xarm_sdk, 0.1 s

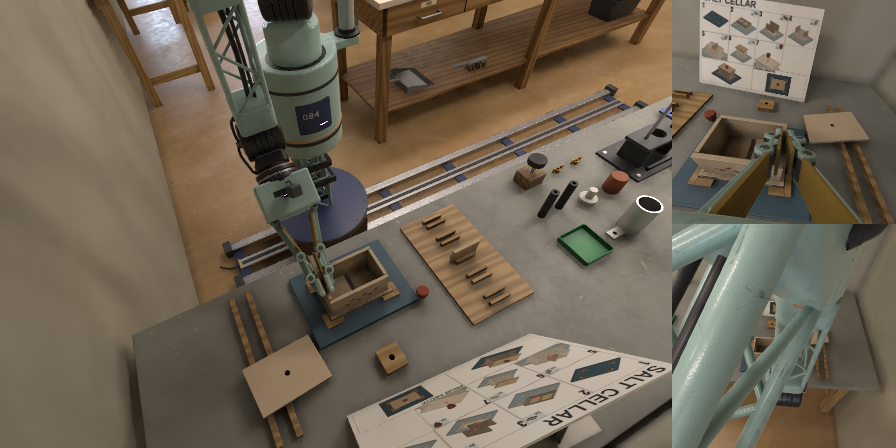R 759 -246 891, 79 0 -62, 0 -100 0, 7. Camera 1120 -336 1575, -57 21 -79, 43 90 -7
arm.set_servo_cartesian([758.9, -245.9, 890.6, 179.9, -51.8, 0.3])
arm.set_gripper_position(32)

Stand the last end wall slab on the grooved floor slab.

arm.set_servo_cartesian([758.9, -245.8, 887.6, 179.9, -51.7, 0.3])
arm.set_gripper_position(0)
